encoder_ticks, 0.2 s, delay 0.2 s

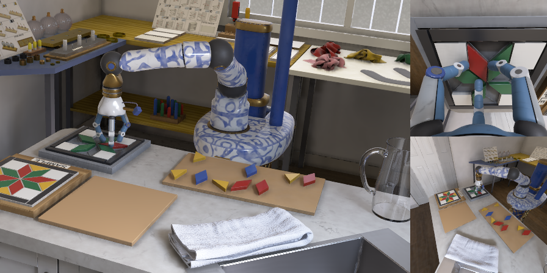R joints -13 58 -77 90 58 79 -38, 493 -259 43, 0 0 -100, 85 -53 0, 41, tips 0 -29 147, 24 14 146, -24 14 147. Torso joints 523. Base. Camera 2135 602 789, -88 -29 -36, -34 94 7
1901,2712,1177,3068,2704,2945,1617,41,0,-29,147,24,14,146,-24,14,147,523,0,0,2048

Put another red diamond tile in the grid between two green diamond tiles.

1901,2712,1176,3068,2704,2945,1617,51,0,-33,147,29,17,146,-29,17,147,523,0,0,2048
